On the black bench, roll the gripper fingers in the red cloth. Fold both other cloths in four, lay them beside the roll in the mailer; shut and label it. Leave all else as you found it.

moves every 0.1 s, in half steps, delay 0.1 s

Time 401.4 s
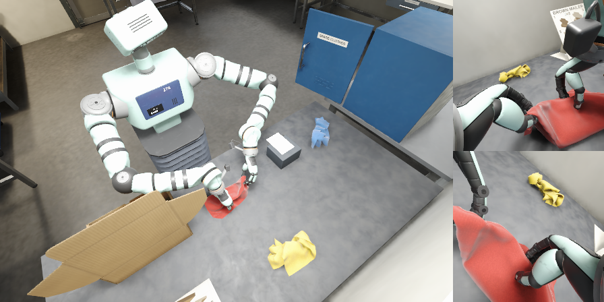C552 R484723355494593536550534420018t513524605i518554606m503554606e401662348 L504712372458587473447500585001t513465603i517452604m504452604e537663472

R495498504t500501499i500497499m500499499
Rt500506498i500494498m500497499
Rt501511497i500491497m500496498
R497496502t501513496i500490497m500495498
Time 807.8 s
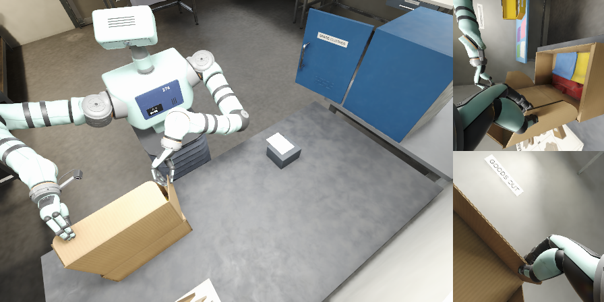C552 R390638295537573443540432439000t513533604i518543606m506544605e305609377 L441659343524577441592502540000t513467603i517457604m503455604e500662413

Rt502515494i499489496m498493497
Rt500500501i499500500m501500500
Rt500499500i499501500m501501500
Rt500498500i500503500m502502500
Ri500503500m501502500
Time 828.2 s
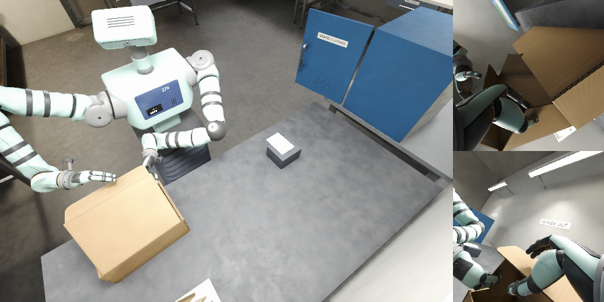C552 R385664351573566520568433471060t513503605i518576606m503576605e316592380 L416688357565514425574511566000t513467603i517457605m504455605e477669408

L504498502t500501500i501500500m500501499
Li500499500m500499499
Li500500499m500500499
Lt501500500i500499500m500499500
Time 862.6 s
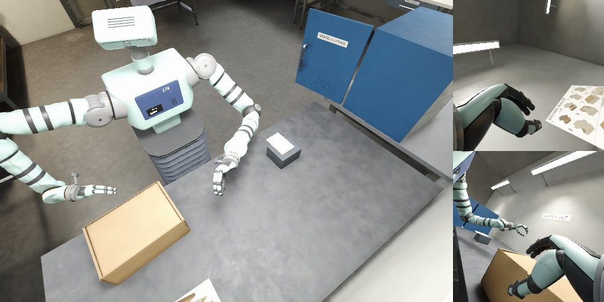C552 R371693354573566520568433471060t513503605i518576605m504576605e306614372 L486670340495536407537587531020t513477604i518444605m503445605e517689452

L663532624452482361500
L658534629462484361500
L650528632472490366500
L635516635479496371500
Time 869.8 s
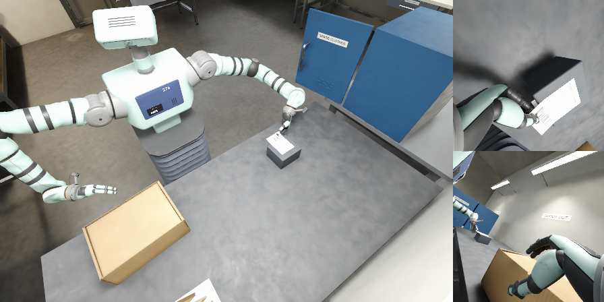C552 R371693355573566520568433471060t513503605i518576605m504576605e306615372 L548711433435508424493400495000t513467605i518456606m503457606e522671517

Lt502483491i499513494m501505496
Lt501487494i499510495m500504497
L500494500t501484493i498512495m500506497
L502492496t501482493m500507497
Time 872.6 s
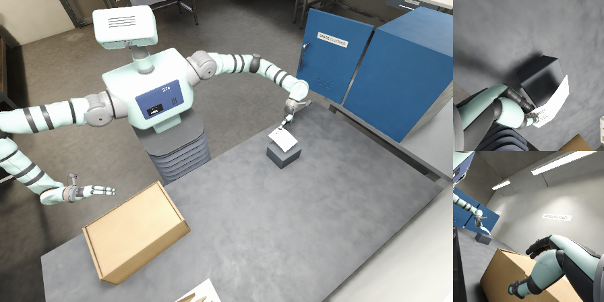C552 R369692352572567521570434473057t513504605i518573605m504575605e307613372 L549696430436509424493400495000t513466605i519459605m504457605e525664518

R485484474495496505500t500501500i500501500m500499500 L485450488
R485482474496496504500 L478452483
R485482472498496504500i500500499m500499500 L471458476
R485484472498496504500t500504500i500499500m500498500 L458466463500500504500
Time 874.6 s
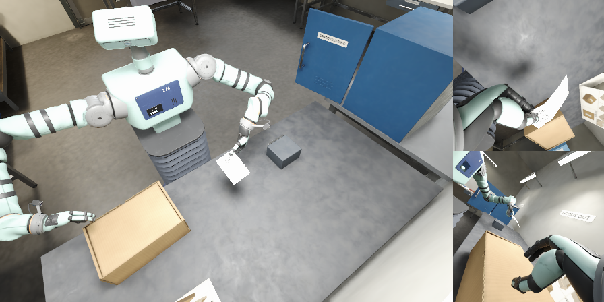C552 R366681320548585521587451502041t513513604i518566605m504567605e307621368 L488671375437506423507401486000t513466605i518458605m505458605e532674469

R511492477495494509500t500501500i500498500m500498500 L430494464502498504500e478516433
R511490477493492507500t500504500i500497500 L430496466e474514432
R511490477493492507500t500499500i500499500 L429496468502500502500e473510436
R513490477493492509500t499500500m500499500 L427496471504500504500
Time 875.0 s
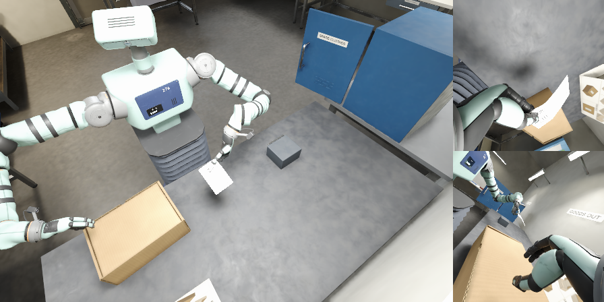C552 R368680314541589520590457510036t513516604i518563606m504565605e308628364 L473671366437506423509402485000t513466605i518458605m505458605e527677454

R513492479493492509500i500499500 L427498473
R514492482493492509500t500505499i500496499m500498499 L426498475502498502500
R518492486493494509500t500501500i500499500m500498500 L426496475502498504500
R518492488493494507500t501504500i500497500 L426496475502500504500
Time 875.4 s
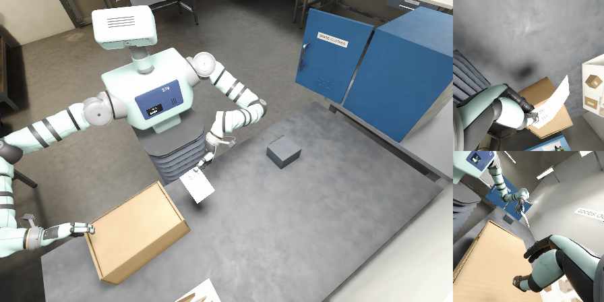C552 R371679309533593518592464517033t513517604i518561605m504563605e311632360 L456671359437506422512402483000t513466605i518458605m505458605e520678441

R517492490493492507500t500499500i500501500 L424498475502500504500
R517492492493492509500t500499500i500501500 L424498475e450506446
R517492494493492509500 L426498475502500502500e446504447
R517492496493492507500 L427498473502500504500
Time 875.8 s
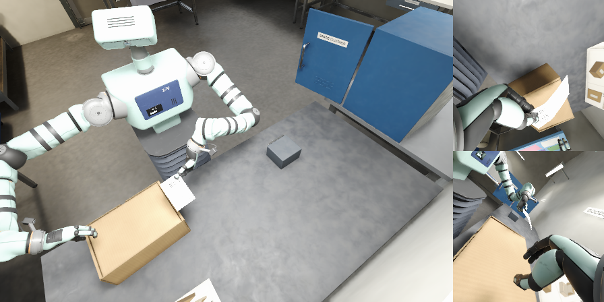C552 R374678306526595515593471524032t513517604i518561605m504562605e314634357 L439671353437505422514403482000t513466605i518458605m505458605e509679429

R516492498493492507500 L427496473502498504500
R518494500495492509500 L424496475502498504500
R518494498493492509500 L426498475e455478456
R520494500493494507500 L426498475502500504500e465462456
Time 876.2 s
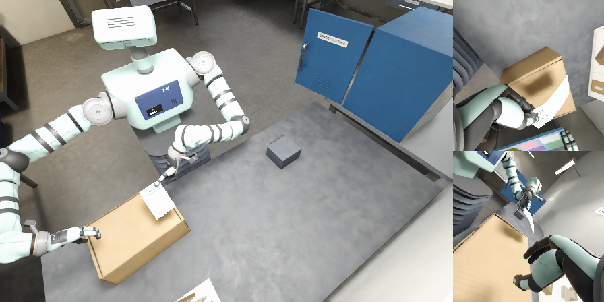C552 R378678305519597512592478531033t513516604i518562605m504562605e317635354 L422671346437505422518404480000t513466605i518458605m505458605e498676419

R522494503495494507500 L428498475504498504500e463458455
R520494502493492509500 L433500474e461458459
R520494502493492509500 L437502474502500504500e462460465
R522494503493492507500 L448506478e467466472
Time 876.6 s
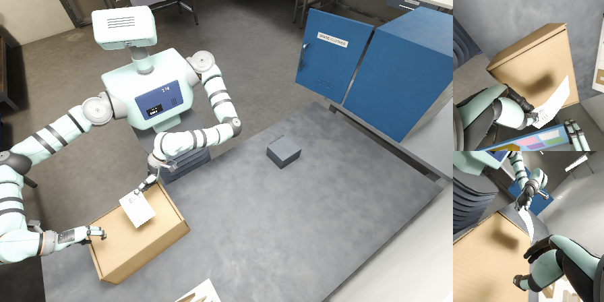C552 R382678304512599508592486538033t513516604i518562605m504562605e320635351 L406671339438505422520404479000t513466605i518458605m505458605e490667410

R522494503493492507500 L462510481e472474479
R522492503493492507500 L472514485e476478483
R522494503495492509500 L478514485e477482487
R520496502495492509500 L480516486t505478490m499509495e475492491
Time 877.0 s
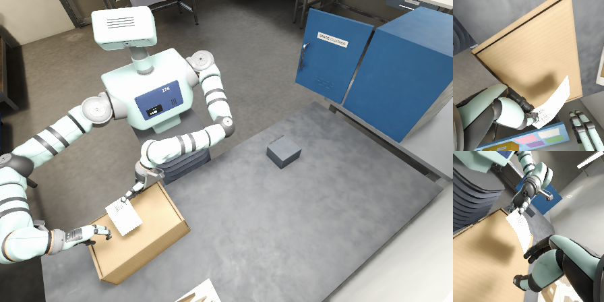C552 R386677304506600504590493544033t513516604i518562605m504562605e324635349 L397674334437504422521405478000t513466605i518458605m505458605e484662406

R518494502493494507500 L484516486
R514494504495494505500 L487510490
R508496503 L492506497500498500500t504484493i498508497m502504498e489492495
R506496503 L496500502t503484493
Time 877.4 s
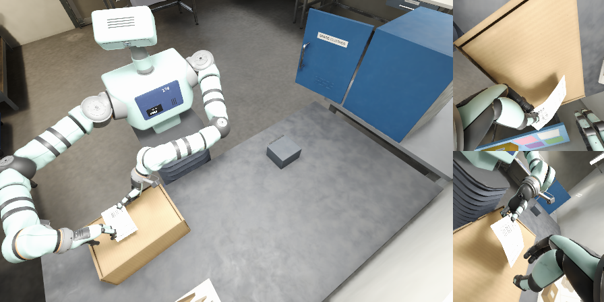C552 R389677303500600501588499548033t513516604i518562605m504562605e327635347 L394678331438504422521405478000t514466605i518458605m502459605e481661405

Lt503483493
hold
hold
R500496504
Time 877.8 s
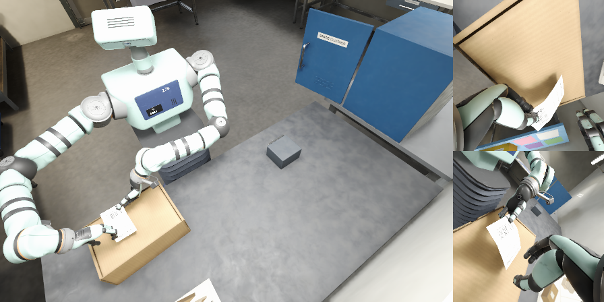C552 R390677303500600501588499548033t513516604i518562605m504562605e327635347 L393678331438504422521405478000t514466604i517458606m503459605e481661405

hold
R499496506 L504496504
hold
R500496504
Lt502484493
hold
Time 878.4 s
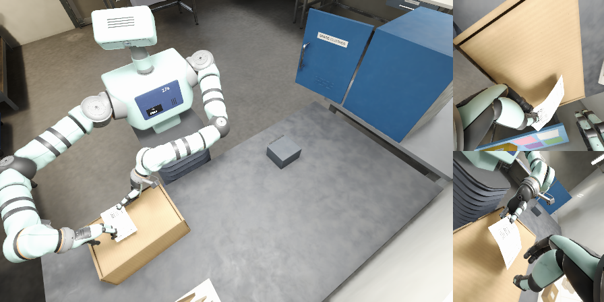C552 R389677304500600501588499548033t513516604i518562605m504562605e327635347 L394678331438504422521405478000t514466604i517458606m503459605e481661405

L502498504
R505500507 L502500504498500500500
R511504511 L502502502496498500500
R520510516 L502508502494496497500
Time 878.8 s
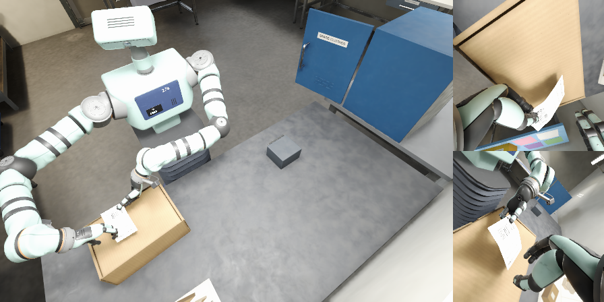C552 R390677304500600501588499548033t513516604i518562605m504562605e327635347 L394679331438504421521405479000t514466604i517458606m503459605e481661405

R528516521 L502512504492496497500
R529520524 L502514504490494497500
R525520523 L504516502488494497500e500506502
R520518518 L504516502490494497500t501484493e502502500
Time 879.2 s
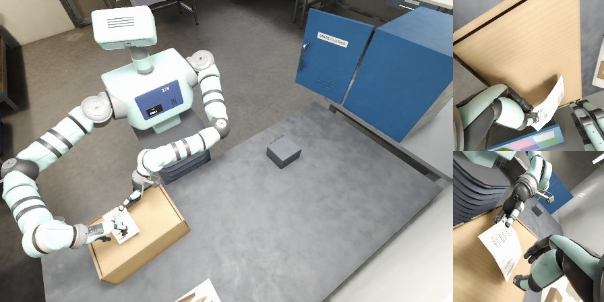C552 R396682308500600501588500548033t513516604i518562605m504562605e327637347 L394682331441500419520403486000t514466604i517458606m503459605e481664406

R516518516 L502512502492496497500e500502500
R511518513 L502508502e498502502
R507518511 L502506504e498502502
R507516509498500500500 L502506504
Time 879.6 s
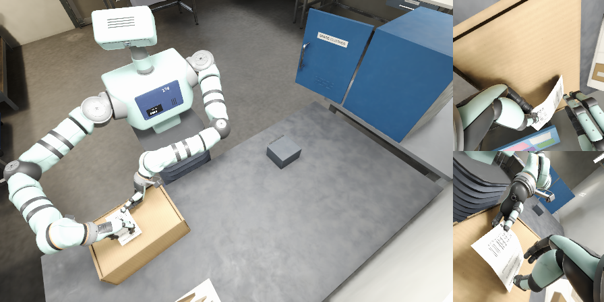C552 R399687311500600501588499548033t513516604i518562605m504562605e327640347 L394685330443497418518402491000t513466604i517458606m503459605e481664406

R505516509 L502504504
R503510506 L500500504
R501504506 L500500502
R502500504
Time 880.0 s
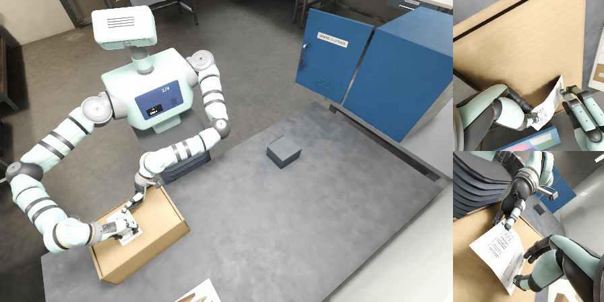C552 R400690312500600500588500548033t513516604i518562605m504562605e327642347 L394687330443497418518402491000t513466604i517458606m503459605e481665407

hold
hold
R499500506 Lt500488496i500506498m501503498
R497502506 L502494504t500496498i500502499m500501499
R499504506 Lt500501500i500499500m500499500
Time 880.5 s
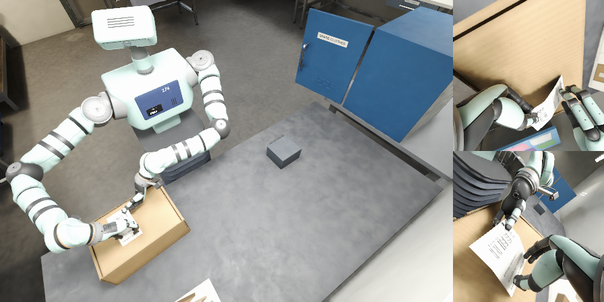C552 R399691312500600500588500548033t513516604i518562605m504562605e327642347 L395687330443497418518402491000t513466604i517458606m503459605e481665407

R500504504
R500502504 L500494502i500498501m500499500
R502502504 Lt501500500i500497501m500499500
R502502502 Lt500504500i500492501m500495500
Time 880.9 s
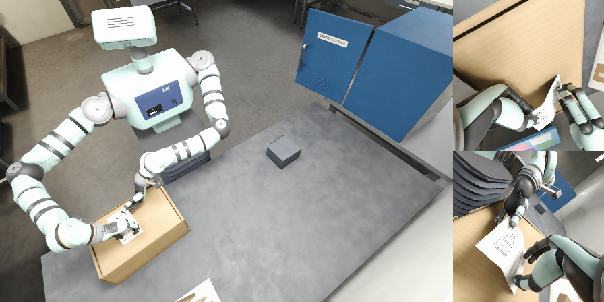C552 R399692312500600500588500548033t513516604i518562605m504562605e327643347 L394686330443497418518402491000t513469605i517458605m503457605e481665407

R500502502 Lt500508500i500487500m500491500
R500504504 Lt500507500i500487499
R502504504 Lt500503500i501486498
R502504502 Lt500499500i501491497m501498500
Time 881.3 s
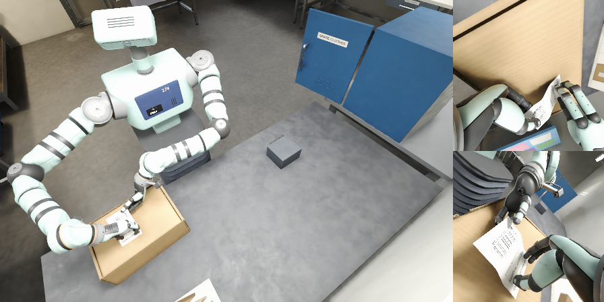C552 R399694312500600500588500548033t513516604i518562605m504562605e327643347 L394686330443497418518402491012t513474605i517449606m503450605e481665407

R502506502
R500506504 Li501499498
R500504504 Li501502499
Li501505500
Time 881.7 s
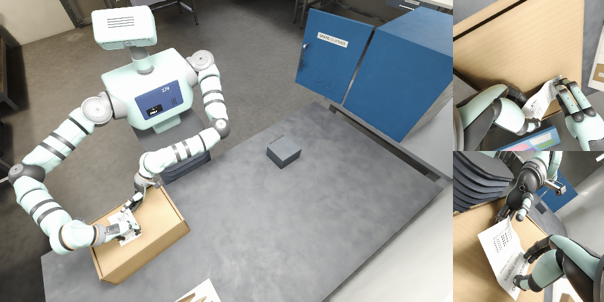C552 R399696312500600500588500548033t513516604i518562605m504562605e327644347 L394686330443497418518402491017t513473605i518440603m504448605e481665407

R500500504 Li500507500
Li499507501
hold
R502498502 Lt500497499i499496501
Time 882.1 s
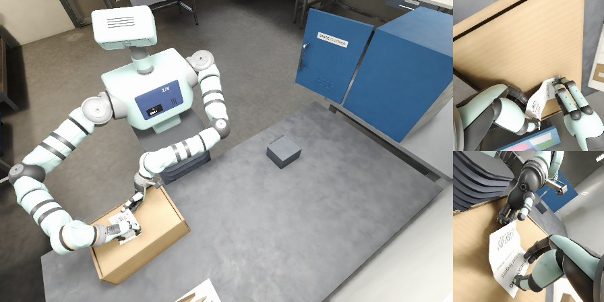C552 R399696312500600500588500548033t513516604i518562605m504562605e327644347 L394686330443497418518402491014t513473605i518446604m504448605e481665407

Lt500492498i500498500m500502499
Lt500493498i500497500
R500496502500498500500 Li500501500
R500496502500496500500 Li500500501
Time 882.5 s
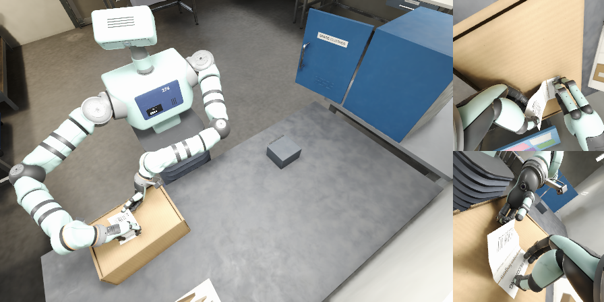C552 R399696312500600500587500548033t513516604i518562605m504562605e327644347 L394686330443497418518402491008t513467603i518443604m504450604e481665407

R502496502500494500500 Li500501500
R504496502500492500500
R504496502500490500500
R502496502498490502500
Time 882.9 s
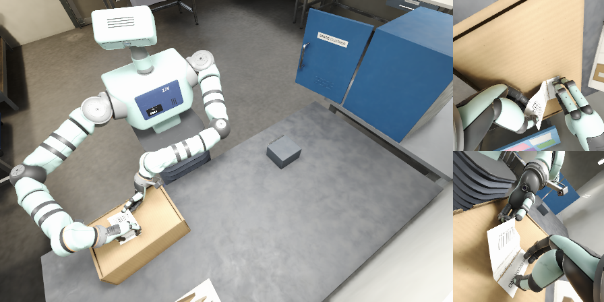C552 R400696312501600501585499553033t513516604i518562605m504562605e329645346 L394686330443497418518402491007t513466603i518444605m504450604e481665407

R502498502498488502500
R502496500500488500500
R502496500500490500500
R502498502500492500500
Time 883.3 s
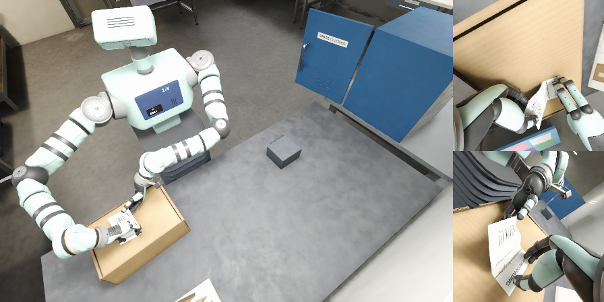C552 R400696311500600500580500560033t513516604i518562605m504562605e331645345 L394686330443497418518402491007t513466603i518444605m504450604e481665407

R502498502500494500500 Lt500501500
R502496504500496500500
hold
Lt500499500
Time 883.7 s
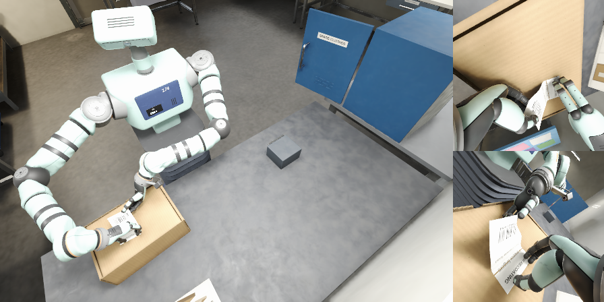C552 R400696311500600501577499563033t513516604i518562605m504562605e332645344 L394686330443497418518402491008t513467603i518444605m504450604e481665407

Lm500501500
hold
hold
L501496506
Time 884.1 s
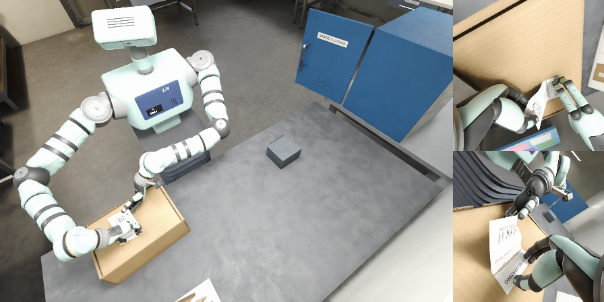C552 R400696311500600500577499563033t513516604i518562605m504562605e332645344 L394686330443497418518402491007t513466603i518444605m504451604e481665407

L501496510
L498496514t500502501m500499501
L498496520t500506501i500503500m500497501
L499496522t499508502i500504501m500496501
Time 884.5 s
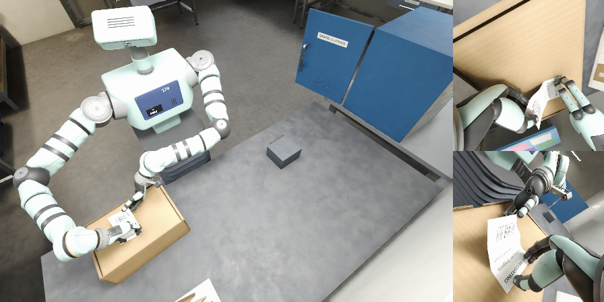C552 R400696311500600501577499563033t513516604i518562605m504562605e332645344 L394686332443497418518402491008t513467603i518443605m504450605e482665407

L499496522t499507501m500496500
L500496520
L502494520t500503500m500498500
L507492525i499502499
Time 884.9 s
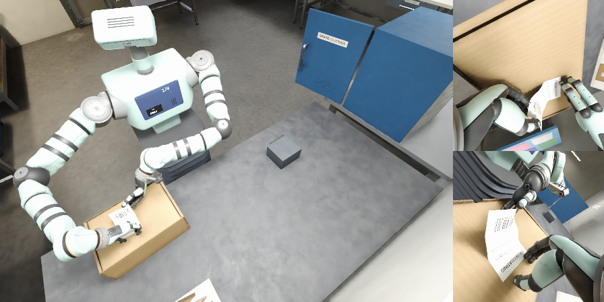C552 R400696311500600500577499563033t513516604i518562605m504562605e332645344 L394686336443497418518402491016t512474604i518445606m504446605e484666408

L513490528t500502500i499500499m500498500
L517488526
L519488526t500503500i500497500m500498500
L523486527
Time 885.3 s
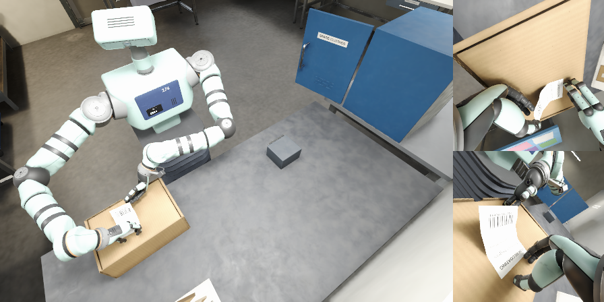C552 R400696312500600500577499563033t513516604i518562605m504562605e332645344 L397684341443497418518402491019t512476604i517446605m504444605e489667409

L529484528t500503500i501497500m500498500
L533480526t500503500i500496500m500497500
L537476527i500497500
L543474527t501504500i500495500m500495500
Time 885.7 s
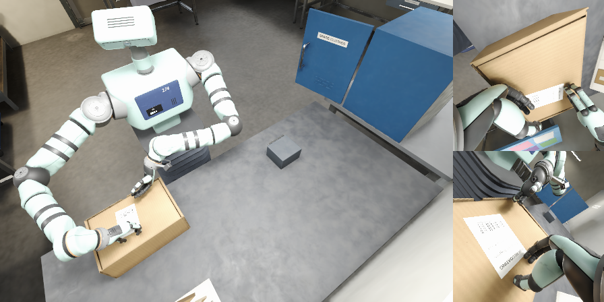C552 R400696311500600500577499563033t513516604i518562605m504562605e332645344 L404681347443497418518402491025t512480604i518442605m504442605e497665412

L547474526t501502500i500498500m500498500
L548474524t500506500i500495500m500495500
L544474523t500503500i500498500m500498500e542480519
L532478518t500505500i500496500m500496500
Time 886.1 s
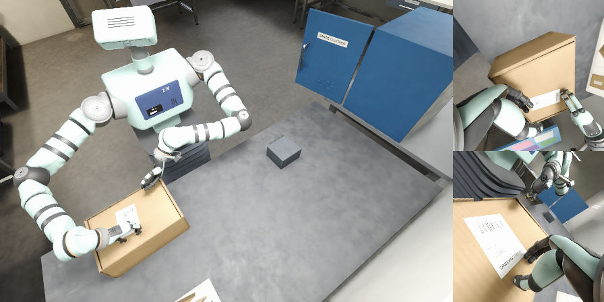C552 R400696311500600500577499563033t513516604i518562605m504562605e332645344 L414676352443497418518402491033t513483604i518438605m504438605e507662417

R500498502 L521486513
R500498502 Lt500502500
L502496502m500499500
hold
